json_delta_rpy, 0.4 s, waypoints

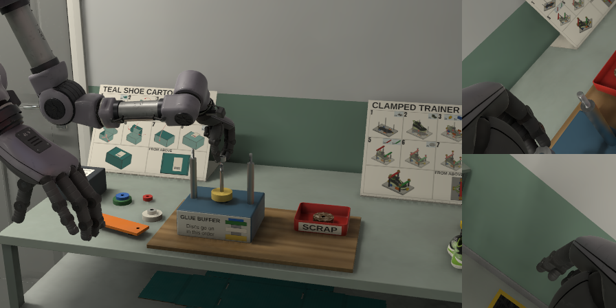R 487 -386 390, 0 0 -100, 100 0 0, 96, tips 15 -12 123, 26 105 124, 5 106 125, -16 106 122, -40 102 103. L 508 407 214, 0 0 -100, -35 -94 0, 18, tips 15 -29 124, 22 -61 125, 5 -62 125, -12 -43 56, -28 -40 51. Base. Camera 918 -1102 763, -23 91 -33, 97 25 0

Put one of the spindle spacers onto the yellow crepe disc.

{"left": {"position": {"x": 1.5, "y": -0.8, "z": -5.9}, "grip": 0.02, "thumb": {"thumb_x": 1.0, "thumb_y": -11.0, "thumb_z": -2.9}, "index": {"index_x": 0.0, "index_y": 5.4, "index_z": -1.5}, "middle": {"middle_x": 0.0, "middle_y": 5.2, "middle_z": -1.9}, "ring": {"ring_x": 0.2, "ring_y": 0.7, "ring_z": -0.2}, "little": {"little_x": 0.2, "little_y": -0.1, "little_z": -0.1}}}
